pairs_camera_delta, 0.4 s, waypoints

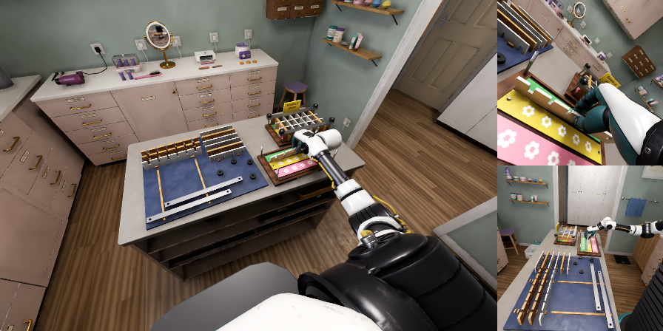R 229 -85 862, -2 44 90, -38 -83 40, 1, tips 15 38 125, 23 54 126, 6 54 125, -10 43 56, -22 42 51. Base. Head -26 48. Camera 674, 0 -67 -75

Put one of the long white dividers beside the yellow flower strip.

position x=-5 y=-2 z=+9 rotation rx=-9.3 ry=+3.2 rz=-1.2 grip=-1 thumb thumb_x=+2 thumb_y=+17 thumb_z=-6 index index_x=-2 index_y=-10 index_z=-4 middle middle_x=-1 middle_y=-8 middle_z=-4 ring ring_x=+0 ring_y=+0 ring_z=+0 little little_x=+1 little_y=-1 little_z=+1 | base forward=+0 left=+0 turn_left=+0.0
